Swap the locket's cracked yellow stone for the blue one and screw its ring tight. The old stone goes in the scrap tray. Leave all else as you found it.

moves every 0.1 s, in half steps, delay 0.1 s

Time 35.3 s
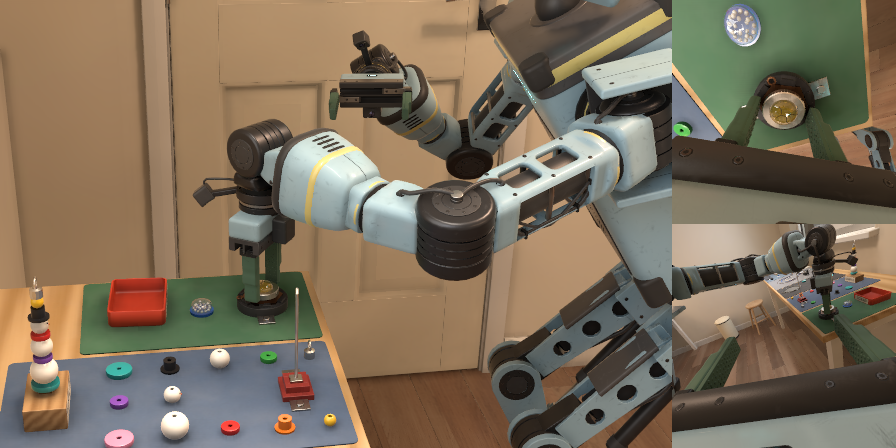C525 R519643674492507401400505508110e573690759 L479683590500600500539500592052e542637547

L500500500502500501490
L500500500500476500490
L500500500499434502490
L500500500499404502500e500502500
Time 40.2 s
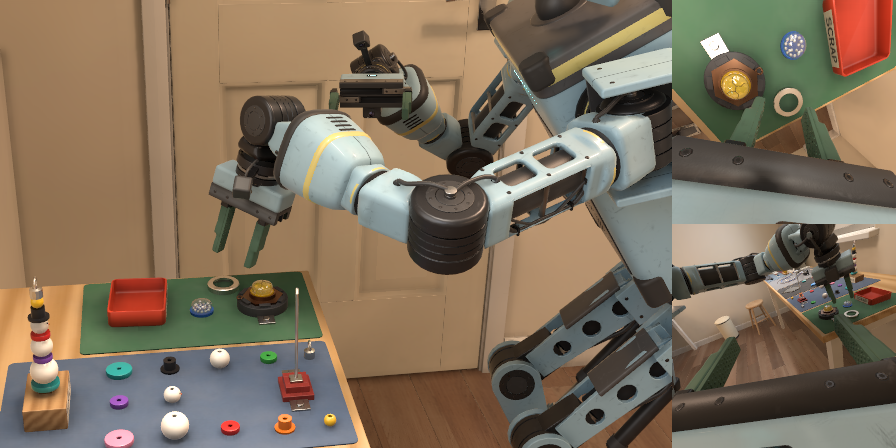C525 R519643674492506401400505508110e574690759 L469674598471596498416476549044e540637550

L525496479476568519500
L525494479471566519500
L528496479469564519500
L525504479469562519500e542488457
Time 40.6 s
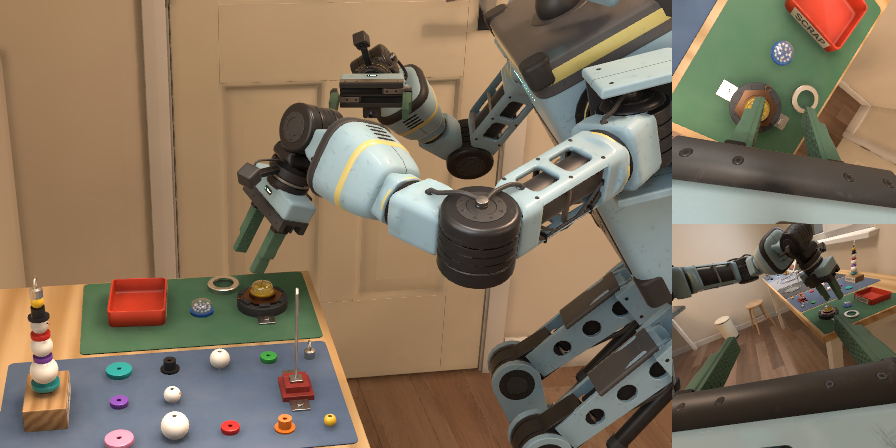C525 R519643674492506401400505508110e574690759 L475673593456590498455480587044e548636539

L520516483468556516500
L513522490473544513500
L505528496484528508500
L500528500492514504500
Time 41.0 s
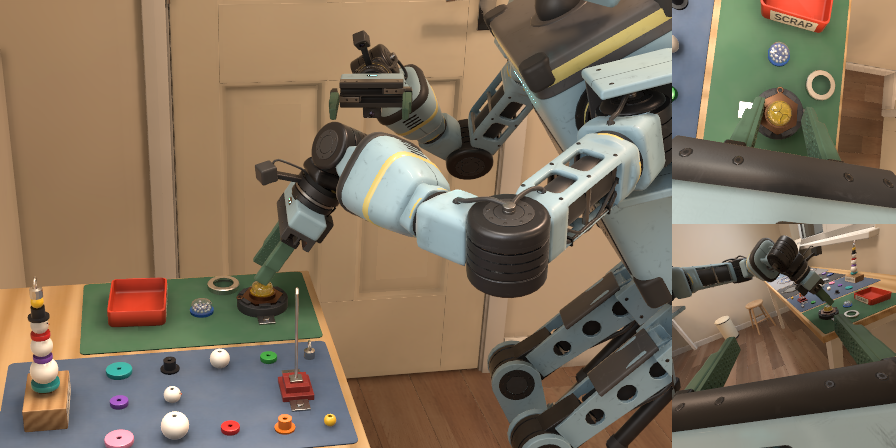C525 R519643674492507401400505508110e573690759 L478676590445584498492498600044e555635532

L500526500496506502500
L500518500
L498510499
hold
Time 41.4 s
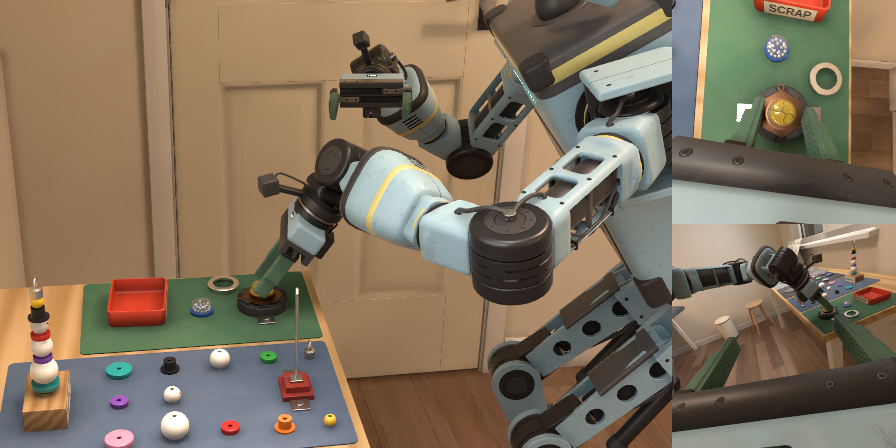C525 R519643674492507401400505508110e573690759 L478681590444583498497500600044e557637531

L500500500
hold
L500500500500500500460
L500500500500500500460
L500500500500500500460
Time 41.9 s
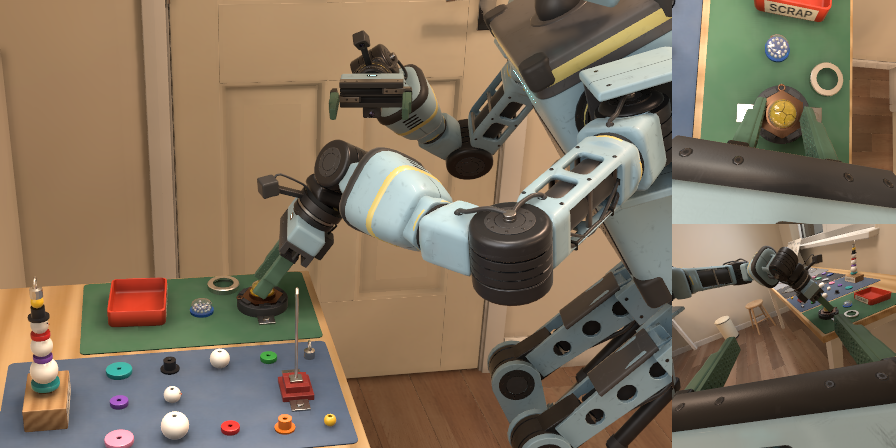C525 R519643674492507401400505508110e573690759 L478681590444583498496500600033e557637531

hold
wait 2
L500490500
L500472500
L482458497
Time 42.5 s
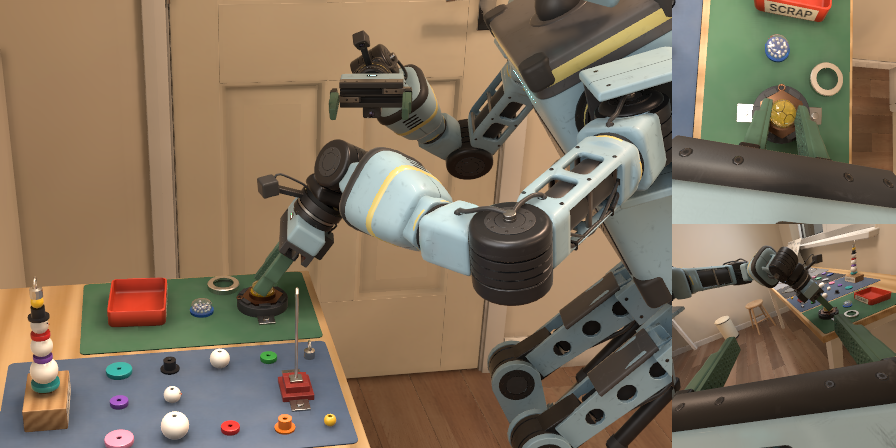C525 R519643674492507401400505508110e573690759 L478681590444583498496500600027e557637531

L452454494500498500500
L422466492e460482530
L401484489e452488541
L391496489500498500500e450496550
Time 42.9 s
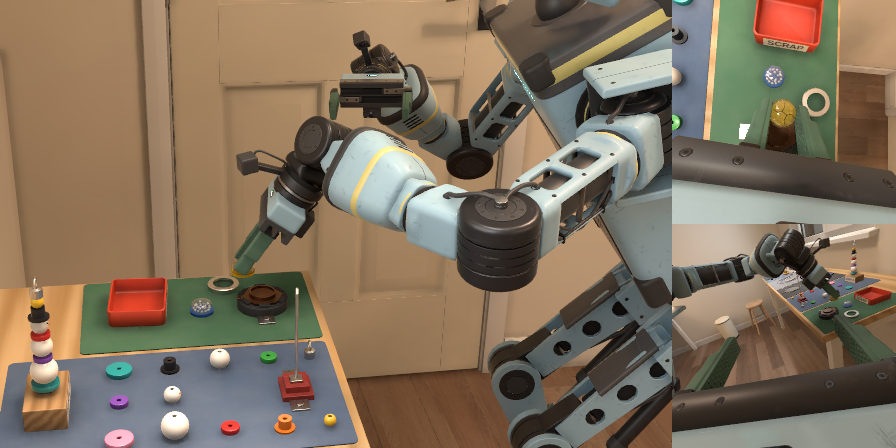C525 R519644674492507401400505508110e573690759 L466672589444583497496500600027e549633537

L390500488e447496558
L394504489
L402508487
L424516491
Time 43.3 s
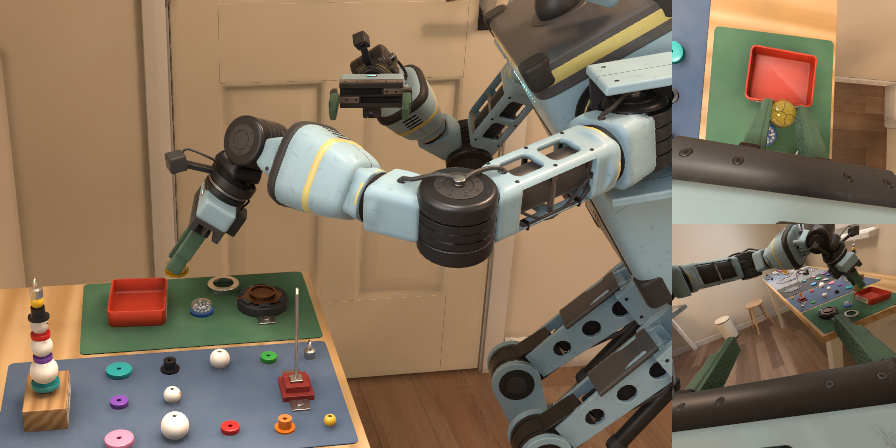C525 R519644674492507401400505508110e573690759 L443672586445583497495500600027e538632551

L456526495
L484524498
L497514498
hold
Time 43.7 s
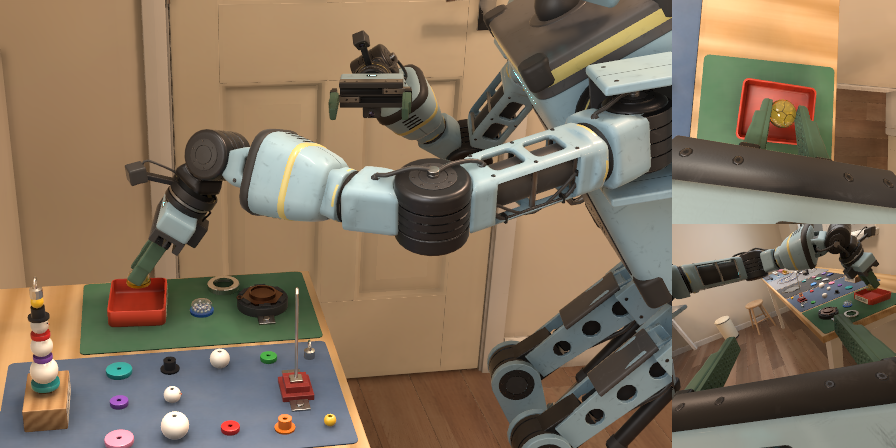C525 R519643674492507401400505508110e573690759 L435676585444583497495500600027e535634555

L500500500
hold
L500508500
L500524500
L500532500
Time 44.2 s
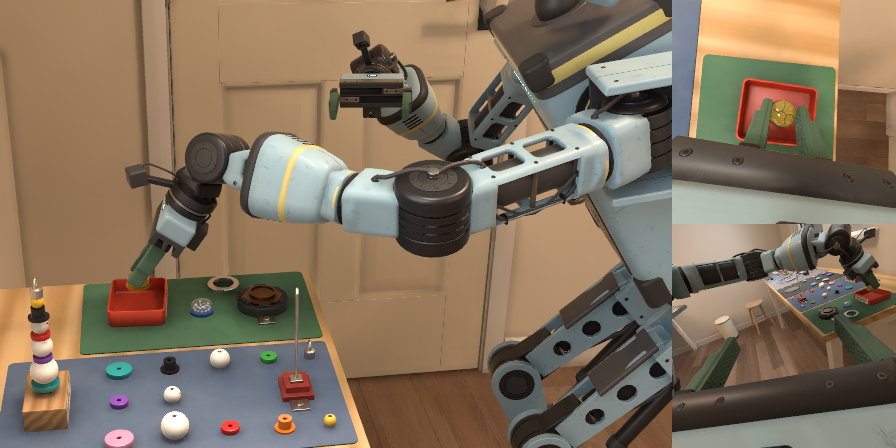C525 R519643674492507401400505508110e573690759 L434677585444583497495500600027e535634555

L500530500
L502524501
L500520500
L500512500
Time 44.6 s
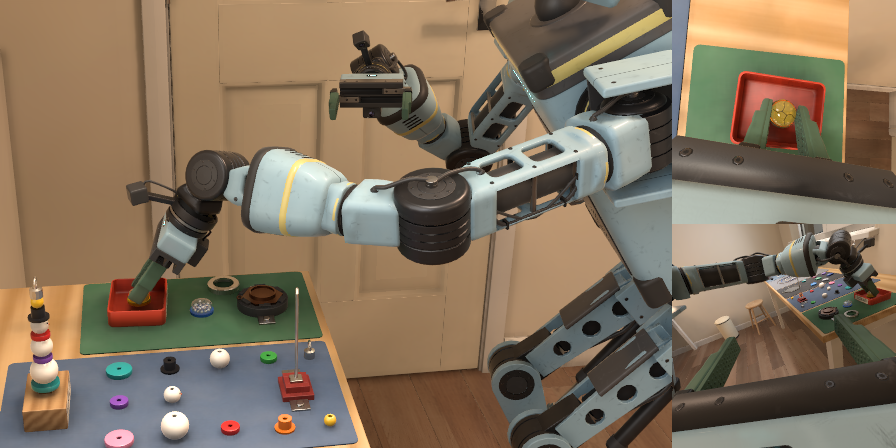C525 R519643674492507401400505508110e573690759 L435684585444583497495500600027e536638556

L500506500
hold
hold
L500500500500500500510
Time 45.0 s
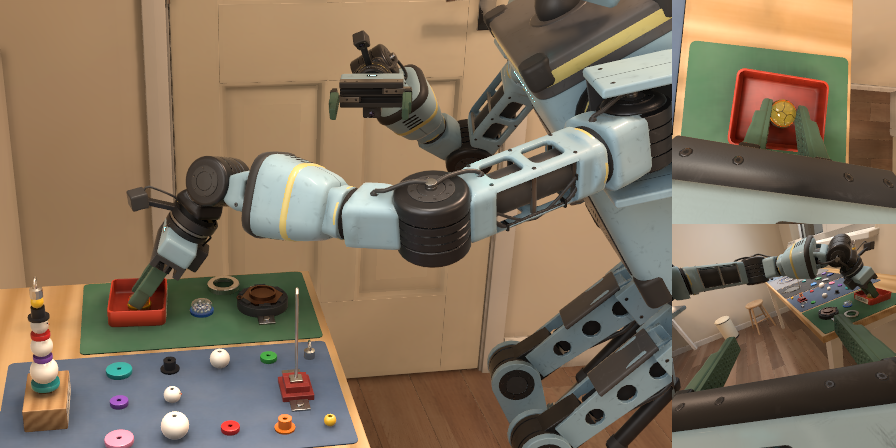C525 R519643674492507401400505508110e573690759 L434685585444583497495500600027e536638556

hold
hold
hold
L500486500
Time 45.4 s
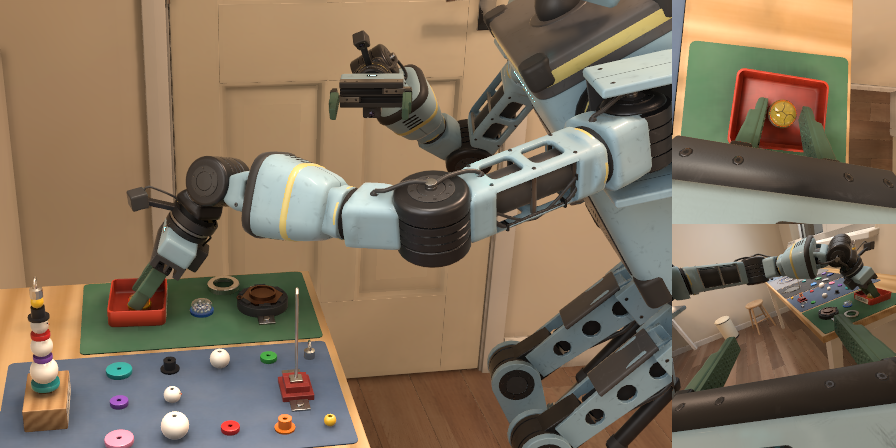C525 R519643674492507401400505508110e573690759 L434685585444583497495500600037e536638556

L503462500
L524448501500498497500
L561454498
L587474497500498497500
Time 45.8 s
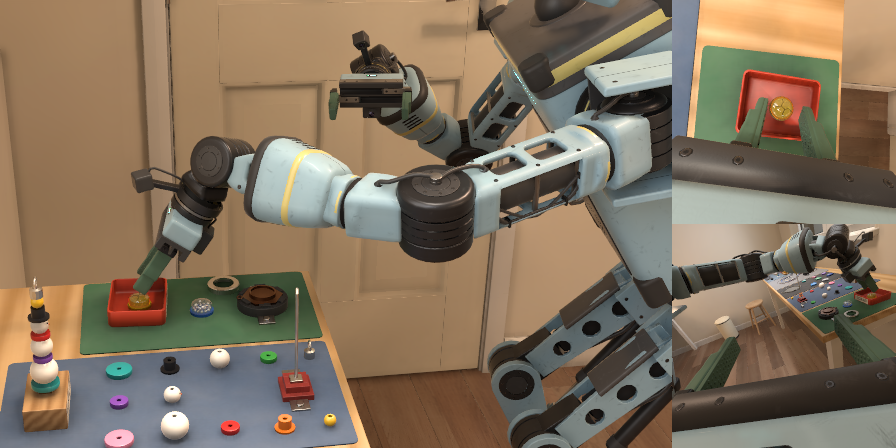C525 R518643674492506401400505508110e573690759 L438677585445583496494500600037e536635554

L592494496501498496500
L576510499
L547520500e526502472
L524520501
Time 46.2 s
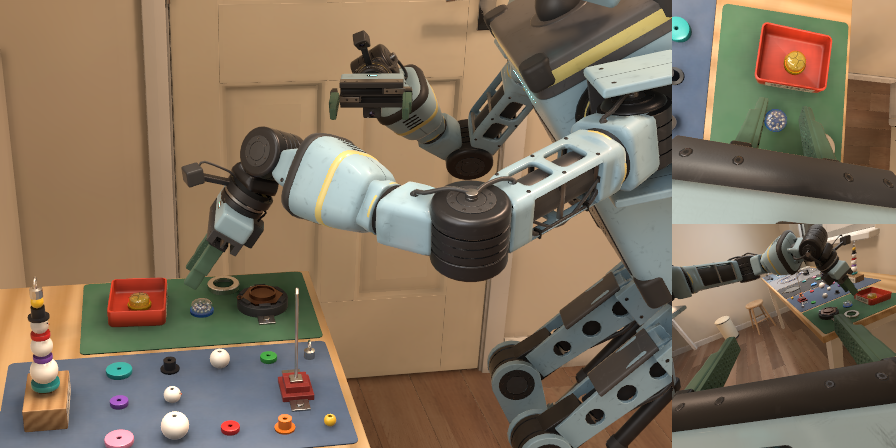C525 R519643674492506401400505508110e573690759 L456676585446584496493500600037e545635541

hold
L503506500
hold
hold
L498520496
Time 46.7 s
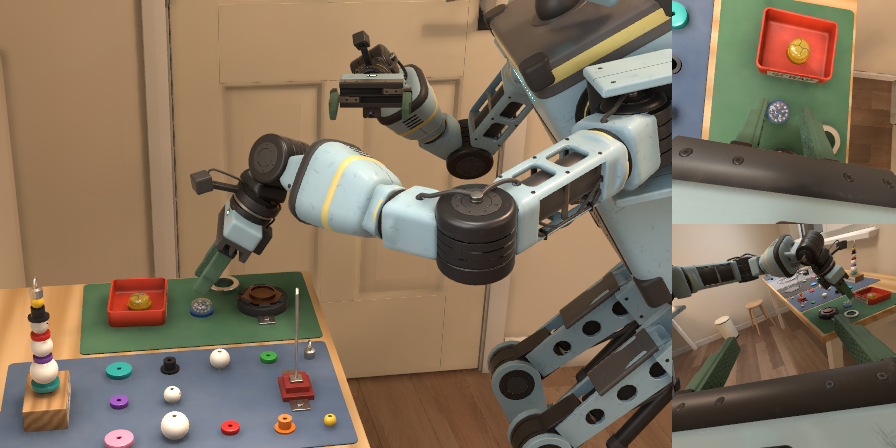C525 R519644674492507401400505508110e574690759 L457678585447584496493500600037e547635539

L496538492
L496540495
L498528499
L500514500
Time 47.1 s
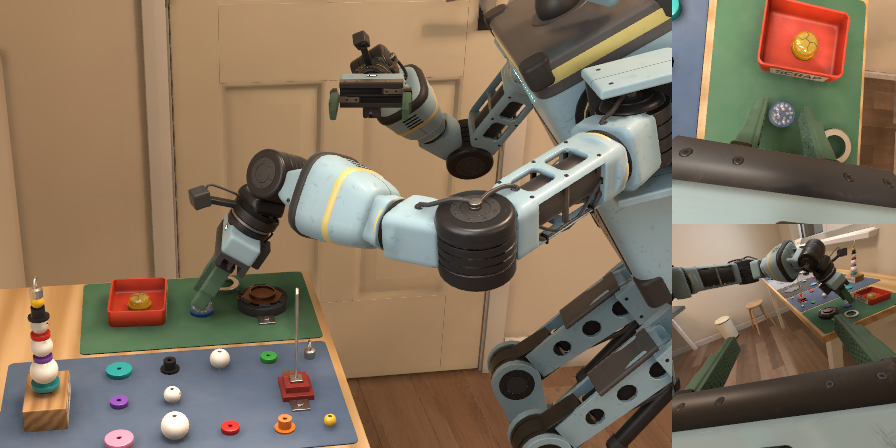C525 R519644674492507401400505508110e573690759 L457684584447585496493500600037e547638540

L500504500
hold
hold
L500498500500500500463
hold
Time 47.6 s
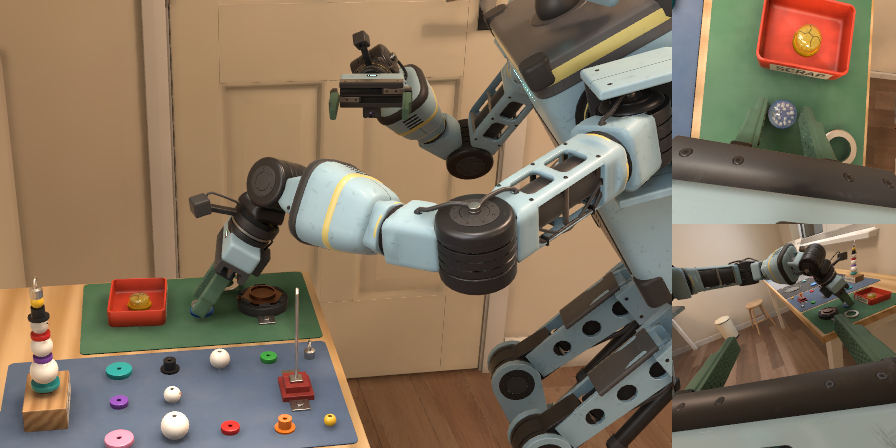C525 R519643674492507401400505508110e573690759 L457686584447584496493500600037e548639540

hold
hold
L500496500
L500478500
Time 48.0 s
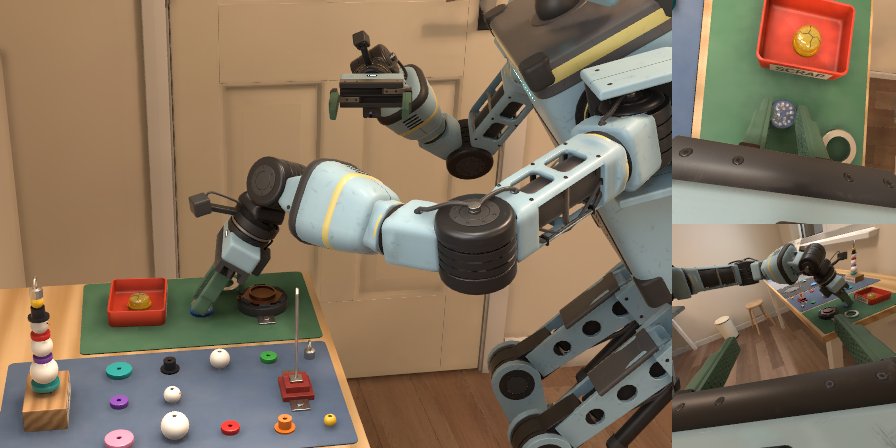C525 R519643674492507401400505508110e573690759 L457686584447585496493500600028e548639540

L503456500
L516438505500502500500
L534434511
L560452520500502500500
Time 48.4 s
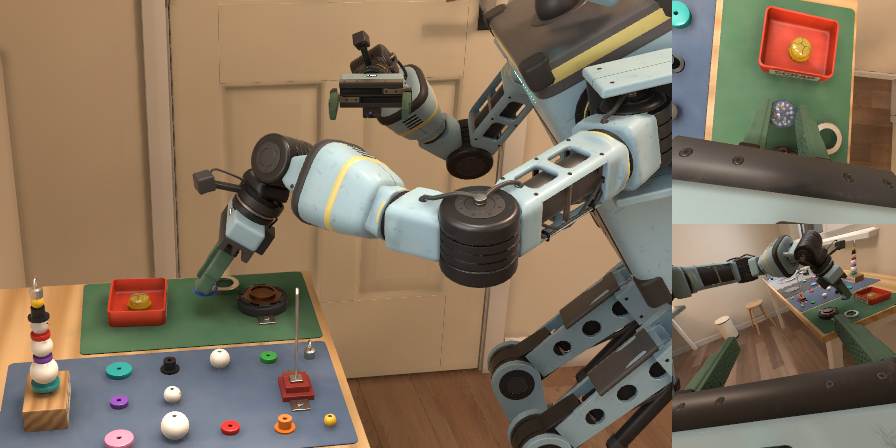C525 R519643674492507401400505508110e573690759 L459676585446584497494500600028e548635539

L581484525e531490468
L579514524501502498500e530500473
L563528519e524508481
L536534512500502497500
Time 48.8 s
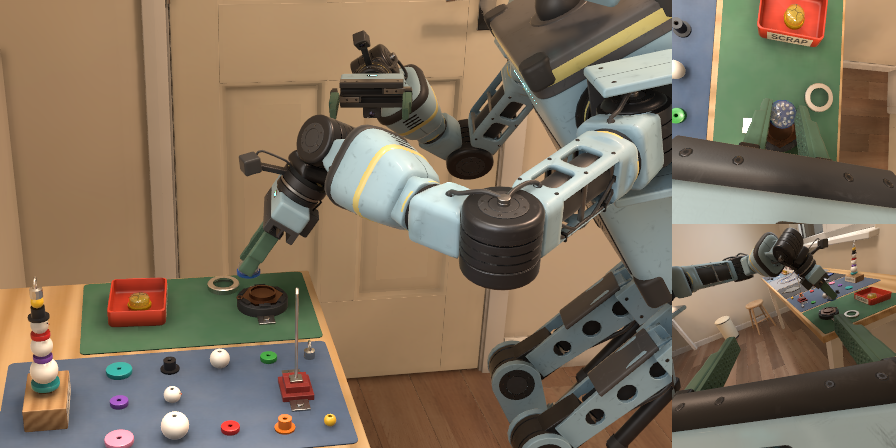C525 R519643674492506401400505508110e573690759 L475674589446584498495500600028e553633533

L514532505498502499500
L502520501
hold
hold
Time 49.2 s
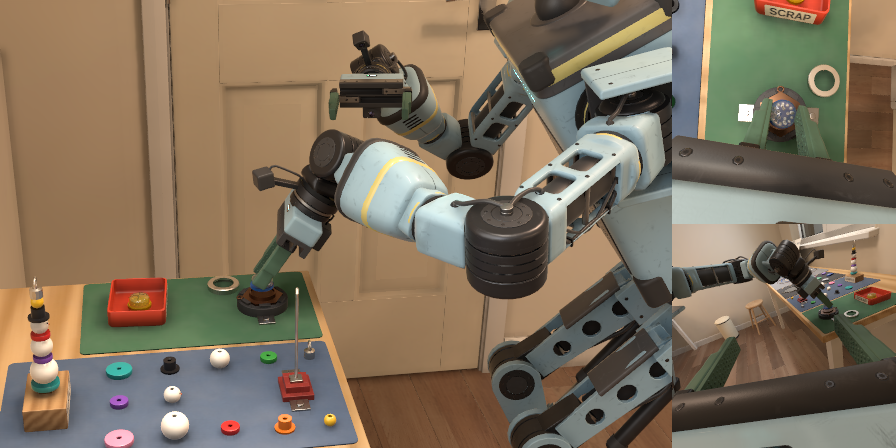C525 R519643674492507401400505508110e574690759 L478679590447585497496501600028e555636532

hold
L500506500
L502512501
L502512501
L500510500
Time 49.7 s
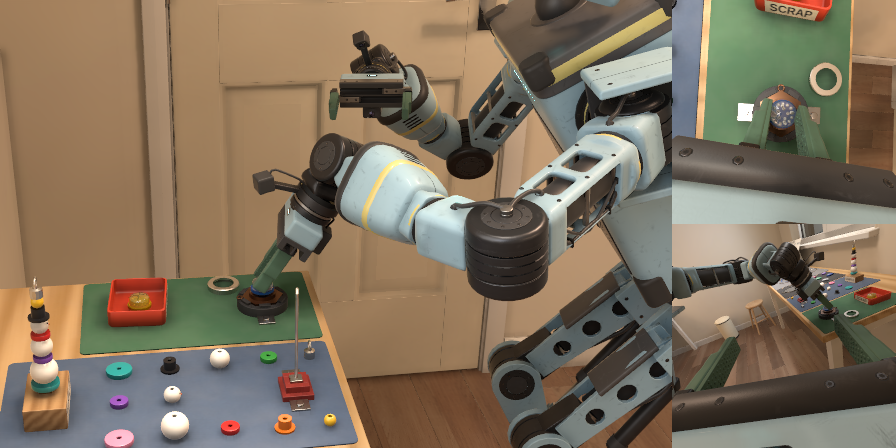C525 R519643674492507401400505508110e574690759 L478681590447585497496501600028e555636532

hold
hold
hold
L500500500500500500512
hold
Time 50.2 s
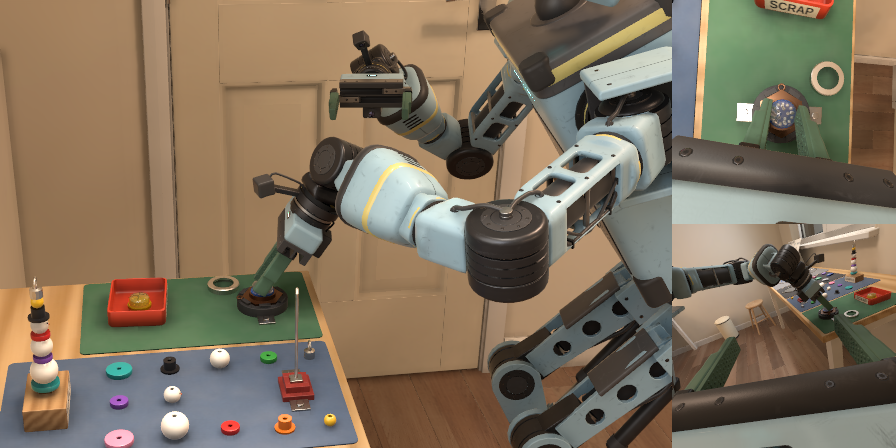C525 R519643674492507401400505508110e574690759 L478681590447585497496501600028e556637532

hold
hold
L500498500
L500482500506494499500
L500464500511484496520
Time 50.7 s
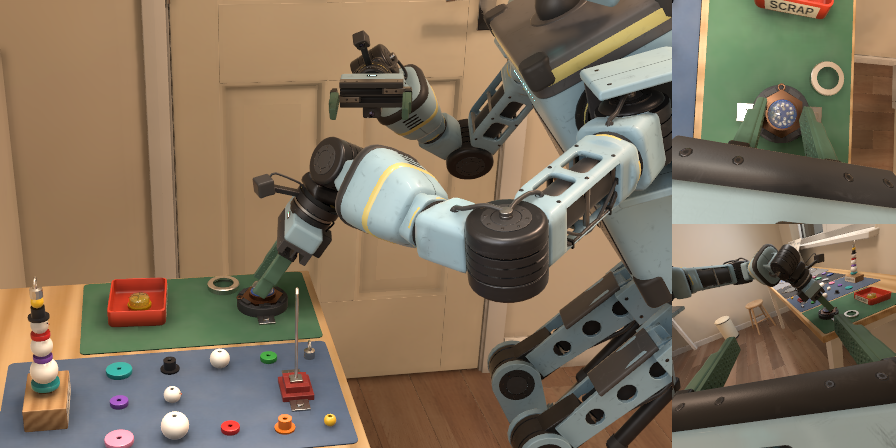C525 R519643674492507401400505508110e574690759 L478681590447585497496501600040e556637532

L496460505520464490500
L490466510529446484500
L484482515533436482500e465496531
L480494517531432481500e460496537
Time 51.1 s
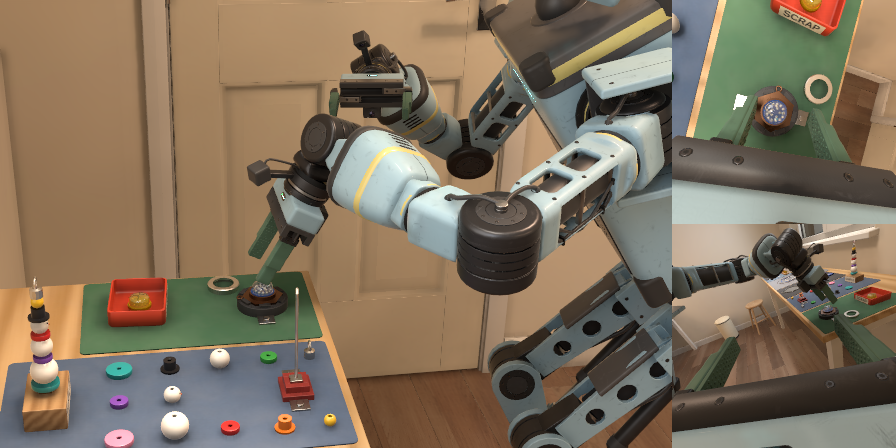C525 R519643674492507401400505508110e574690759 L477673592455589498465485592060e550635536

L477498518529432481500
L477500518526432482500
L479502519523430482500
L479504519520428483500
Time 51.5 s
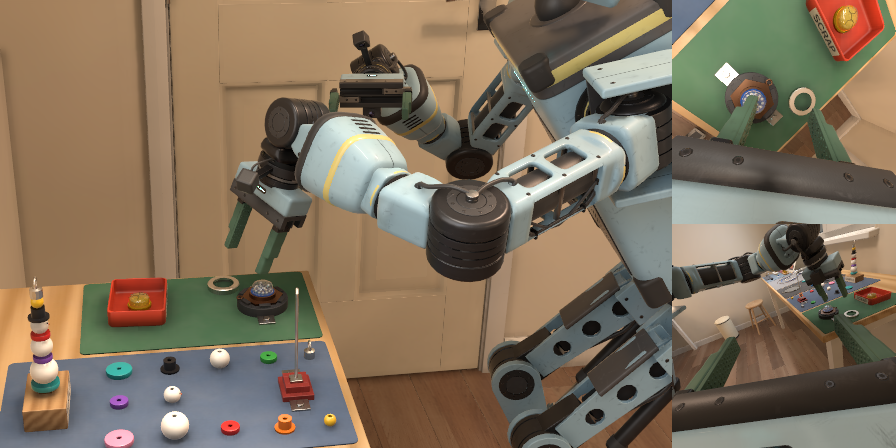C525 R519643674492507401400505508110e573690759 L473673595468595499426476563060e544635543

L479502519519428481500
L479502519516428482500
L477506518513428482500
L478512516509428482500
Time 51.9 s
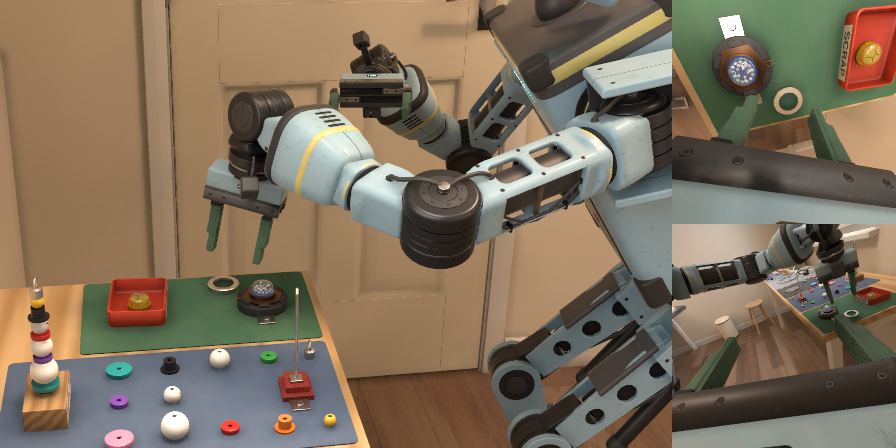C525 R519643674492507401400505508110e573690759 L468673599483598499402483512060e537636554

L482520514506432482500
L489524512504440485500
L495524506503456490500
L499520502500472493500
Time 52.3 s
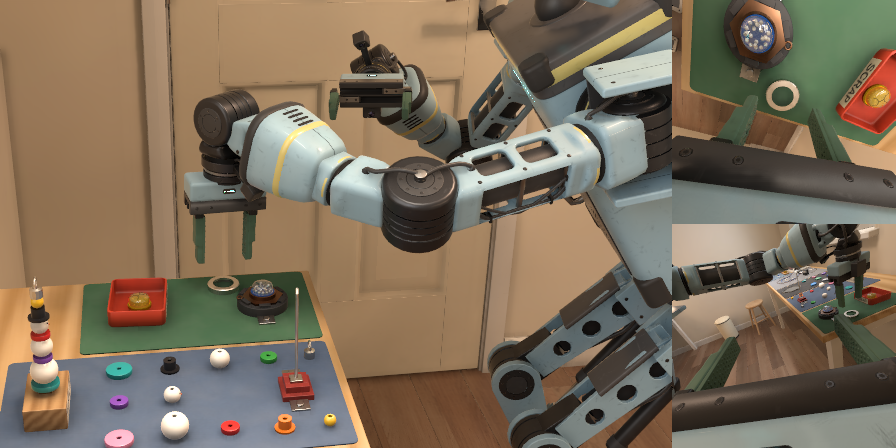C525 R519644674492507401400505508110e573690759 L464678603497600500408497462060e531637565

L501512498500486497500
hold
hold
hold
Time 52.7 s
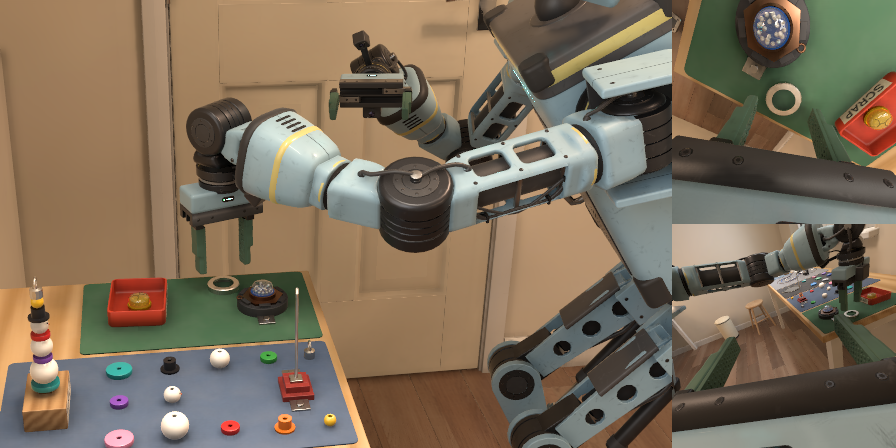C525 R519643674492507401400505508110e573690759 L464680603500600500414500450060e531638567

L499520502
L500540503
L502542501
L500530500
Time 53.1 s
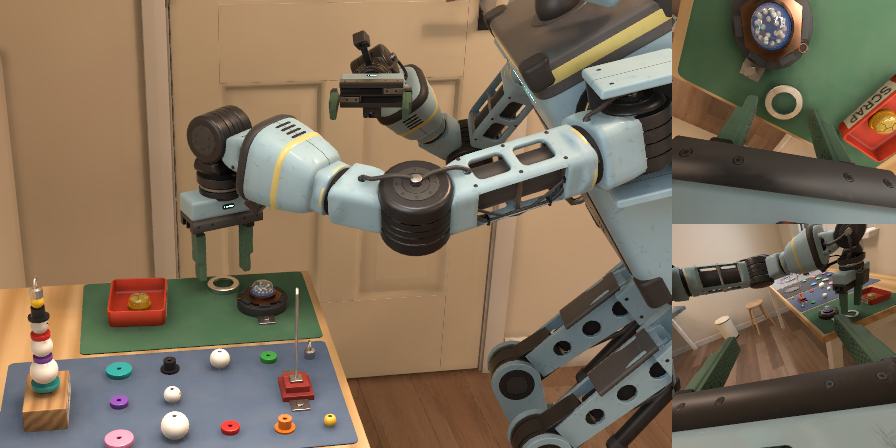C525 R519643674492507401400505508110e573690759 L464685603500600500413500450060e531640567

L500516500
hold
hold
L500500500500500500460
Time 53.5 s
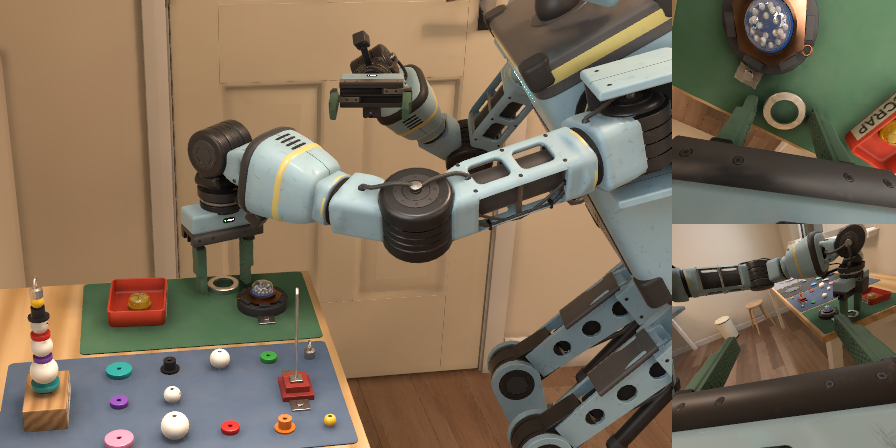C525 R519643674492507401400505508110e573690759 L464689603500600500413500450060e532642567

L500500500500500500460
L500500500500500500460
L500500500500500500460
L500496500500500500490
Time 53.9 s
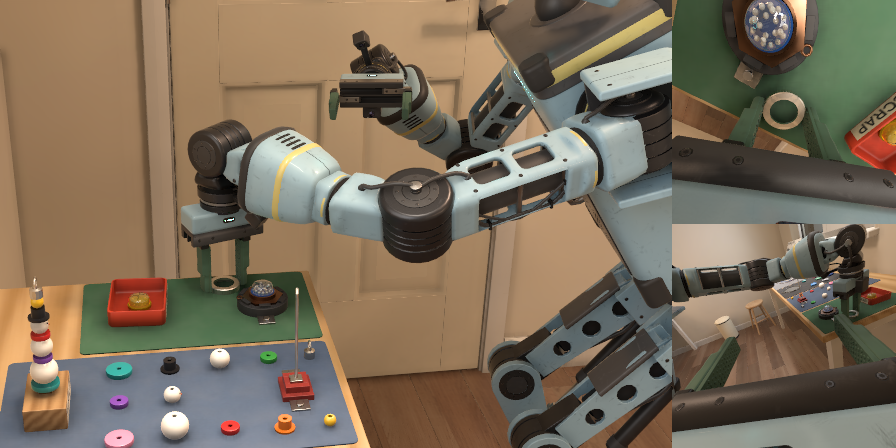C525 R519643674492507401400505508110e573690759 L464689603500600500413500450046e532642567

L500480500500500500490
L500460500500500500490
L508438493500502500500
L520432483500504500500
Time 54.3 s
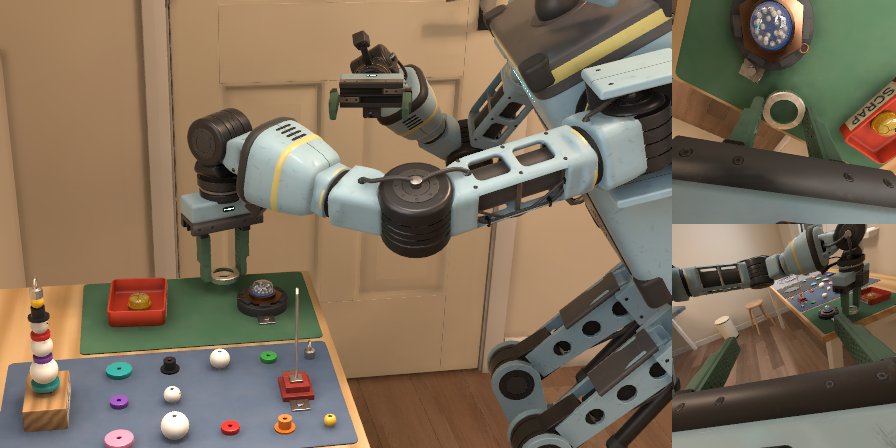C525 R519643674492507401400505508110e573690759 L464683603500600500413500450046e531640567

L542452464500504500500
L560482452501504498500
L561504451501504498500
L550514460
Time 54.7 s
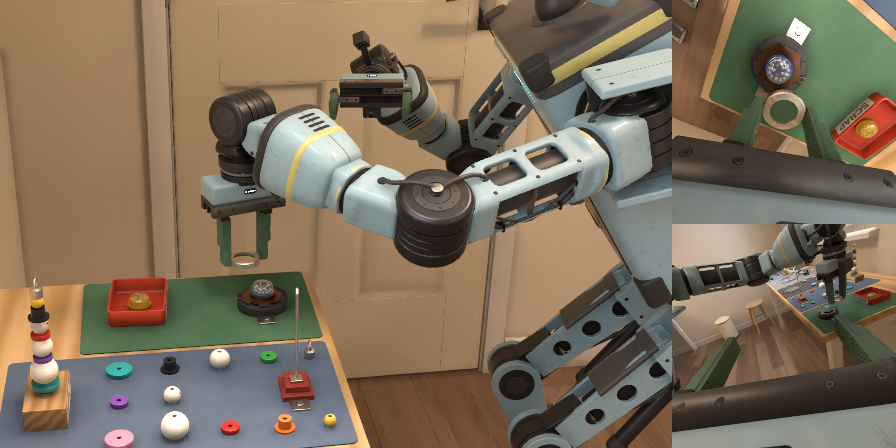C525 R519643674492506401400505508110e573690759 L475675593499600500411499453046e538639552

L529522477500502497500
L512524491
L503516500
L500506500
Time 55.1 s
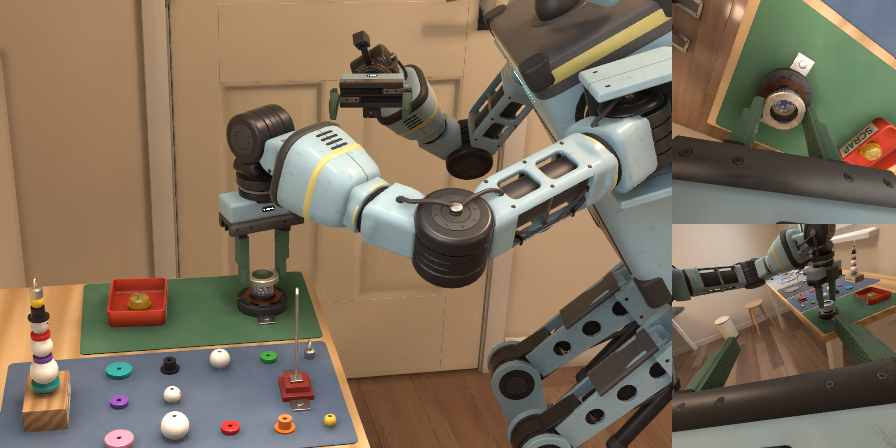C525 R519644674492506401400505508110e573690759 L479679590500600500411500454046e541641549

hold
L500500500
L500500500500498500500
L500504500500488500500
L500510500500480500500
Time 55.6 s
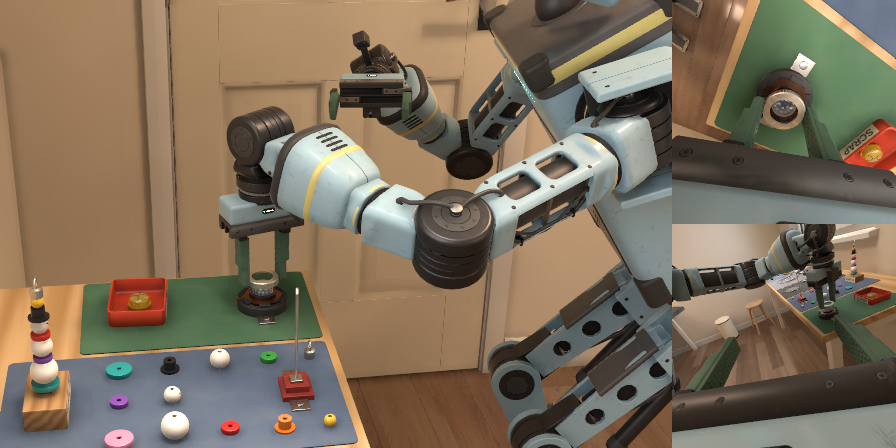C525 R519643674492507401400505508110e573690759 L479679590500600500412500453046e541641549

L500514500500482500500
L500516500
L500516500
L500514500
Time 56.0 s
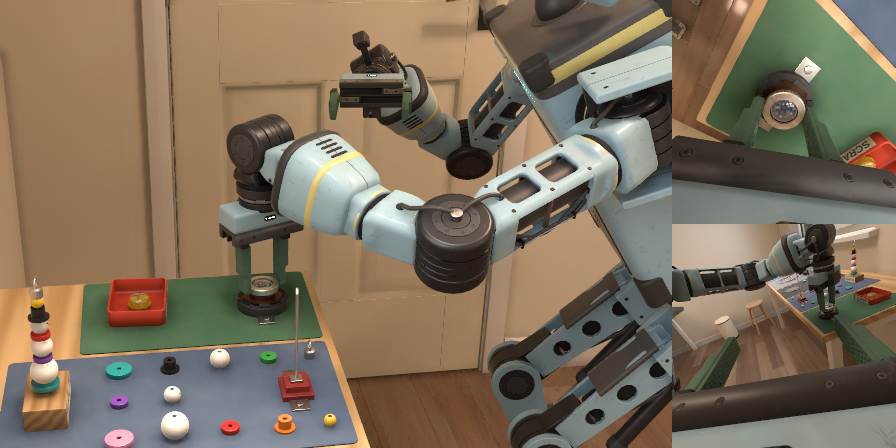C525 R519643674492507401400505508110e573690759 L479682590500600500417500444046e542643549

hold
hold
L499502502500544500500
L499502502500590500500
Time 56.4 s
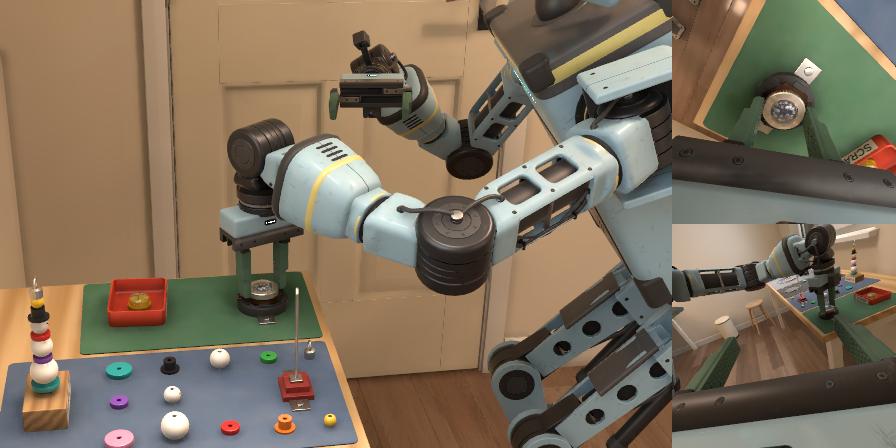C525 R519643674492507401400505508110e573690759 L479683590500600500415500447046e542644549

L499502502501610498500
L499502502501612498500
L500502500501610498500
L500502500501610498500e499482494
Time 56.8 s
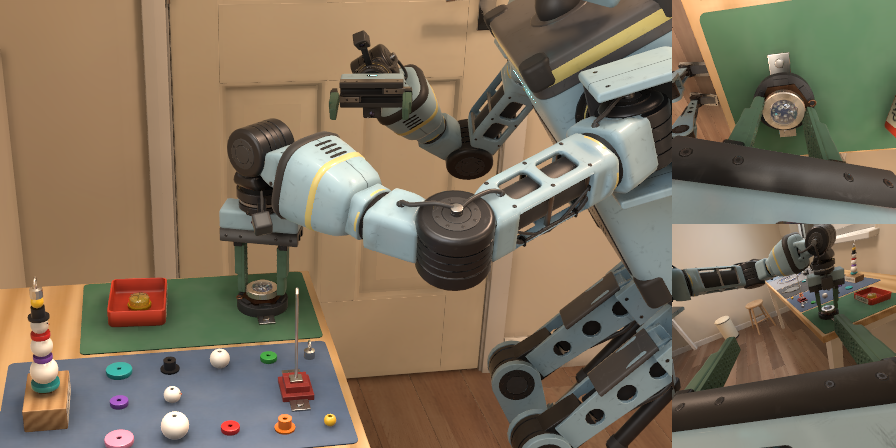C525 R519643674492507401400505508110e573690759 L479683590500600499403500525046e542641548

L502502501501610498500
L502502501501610498500
L500502500501610498500
L500502500501610498500
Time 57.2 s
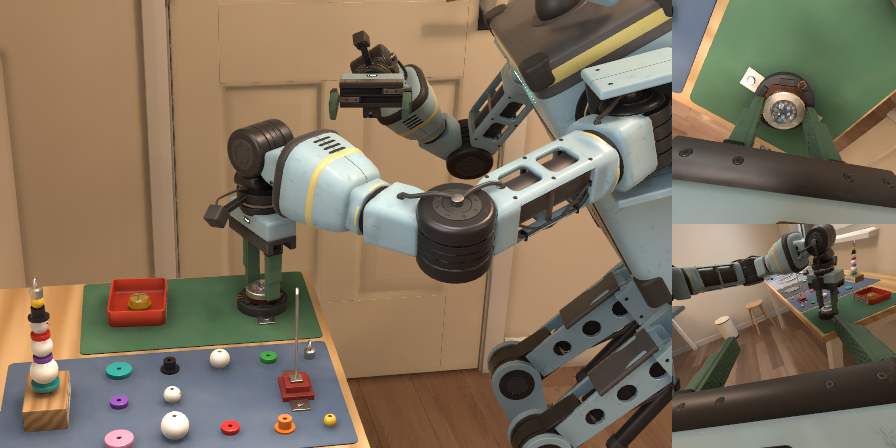C525 R519643674492507401400505508110e573690759 L479683590500600500453500588046e542638547

L500502500500610500500
L500502500500610500500
L500502500501610498500
L500502500501610498500
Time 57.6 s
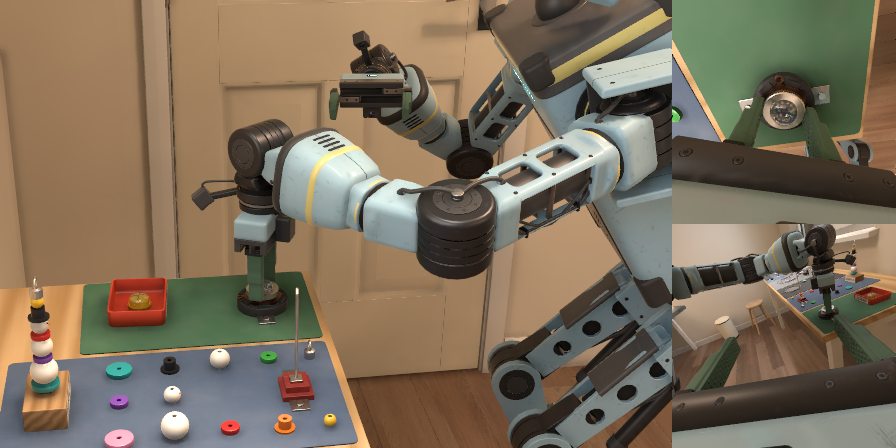C525 R519643674492507401400505508110e573690759 L479683590500600500533501595046e542637546

L500502500501610498500
L500502500501610498500
L500502500501610498500
L500504500501610498500
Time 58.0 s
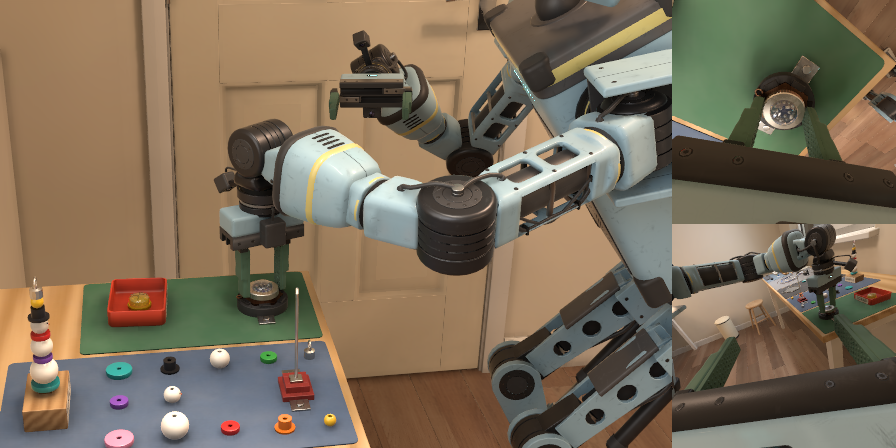C525 R519643674492506401400505508110e573690759 L479683590500600500592501540046e542635546

L500504500501610498500
L500504500500610497500
L500502500500610497500
L500502500501610498500
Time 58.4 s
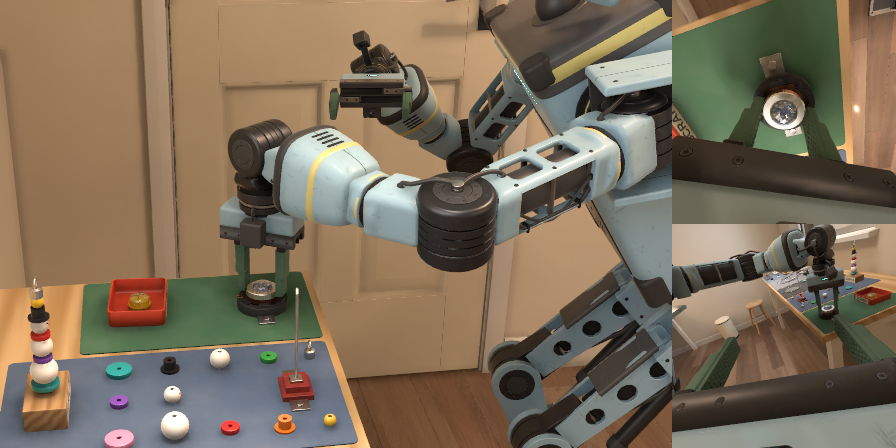C525 R519643674492507401400505508110e573690759 L479683590500600500592500460046e542634546

L500504500501610498500
L500502500500610500500
L500502500500608500500
L500502500501610498500
